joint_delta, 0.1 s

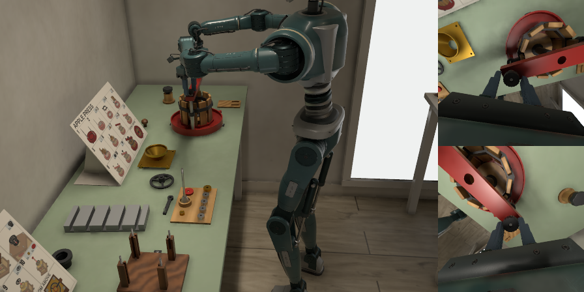R joints 84 17 -89 50 -94 86 -47, 609 -150 229, -1 0 -100, 99 -17 -1, 31. L joints 82 16 -88 72 -97 87 46, 534 55 228, 0 -1 -100, -17 -98 1, 42. Torso joints 496. Base. Camera -395 1560 973, 40 -76 -51, -89 -45 -4

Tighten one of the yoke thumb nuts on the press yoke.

R498499499497500498499469 L500498500494503502497460 B500500500
